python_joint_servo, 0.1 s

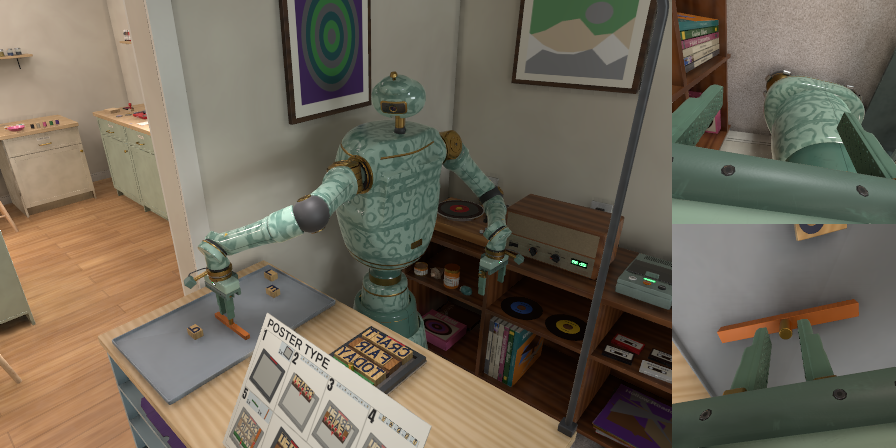R joints 106 51 105 97 64 80 96, 28 -673 922, 1 1 -100, -100 -8 -1, 27. L joints 25 43 -54 116 75 -110 92, 331 207 762, 0 0 -100, 0 -100 0, 110. Torso joints 340. Base. Camera 1102 -1137 1711, -70 57 -42, 65 76 -4
right.servo_j([1.847, 0.899, 1.832, 1.688, 1.110, 1.404, 1.671])
right.gripper.move(0.027)
left.servo_j([0.432, 0.745, -0.934, 2.026, 1.305, -1.920, 1.598])
left.gripper.move(0.110)
torso.move(0.340)
base.move(0.000, 0.000, 0.000)

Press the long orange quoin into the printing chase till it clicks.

right.servo_j([1.849, 0.897, 1.831, 1.691, 1.114, 1.403, 1.668])
